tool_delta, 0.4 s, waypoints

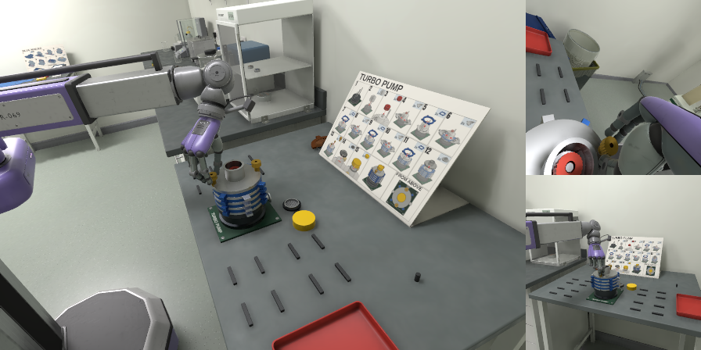R -164 363 585, 0 100 0, -51 0 -86, 23, tips 14 28 121, 24 66 123, 6 66 122, -8 30 74, -17 31 64. Base. Camera 516, -6 54 84, 99 11 0

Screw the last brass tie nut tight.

R501500500500500453504t501498500i500502500m500501500r500501503l499501503 B500500500
